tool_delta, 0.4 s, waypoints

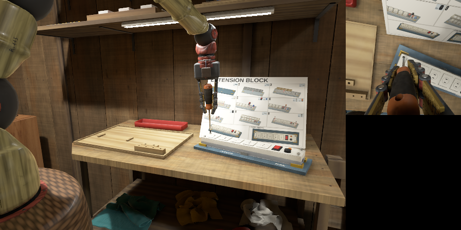R 138 174 906, 6 100 6, 97 -5 -24, 27. Base. Camera 1130, 0 21 98, 100 2 0

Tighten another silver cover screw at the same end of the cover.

R500500503500501514473 B500500500
